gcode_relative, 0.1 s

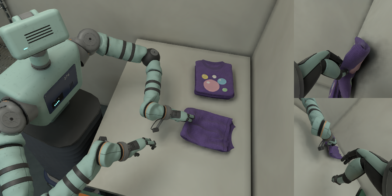R 498 -47 150, 21 27 -94, 58 74 34, 49, tips 13 9 105, 18 70 105, 3 70 105. L 588 216 55, 35 49 -80, -87 -15 -47, 2, tips 13 -35 102, 17 -50 105, 3 -49 104. Base. Camera 695 -429 1018, -27 55 -79, 90 44 0

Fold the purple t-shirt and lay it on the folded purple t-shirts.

T1 G91 G1 X0.0 Y0.0 Z0.0 A0.0 B0.0 C0.0 S49.1
T2 G91 G1 X0.8 Y0.2 Z7.9 A-0.1 B0.8 C0.0 S0.0
